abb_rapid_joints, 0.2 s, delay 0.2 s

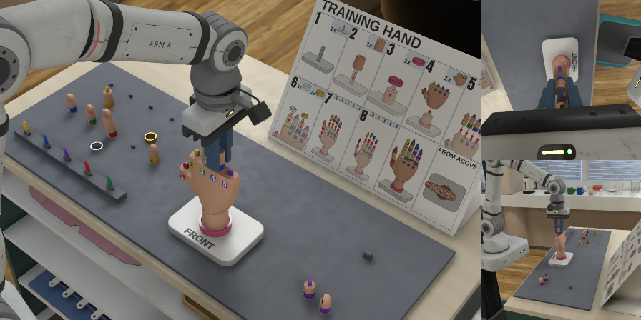R joints -6 10 109 0 61 -97, 509 48 1072, 0 0 -100, -97 -23 0, 18. Torso joints 486. Camera -10 -684 1906, 44 58 -68, 79 -61 0
MoveAbsJ [-6.1,10.4,108.8,0.2,60.7,-97.1], vmax, fine, tool0;
g_MoveTo 17.7;
Set_torso [486.0];

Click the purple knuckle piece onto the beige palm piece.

MoveAbsJ [-6.1,10.2,108.6,0.2,60.9,-97.1], vmax, fine, tool0;
g_MoveTo 30.7;
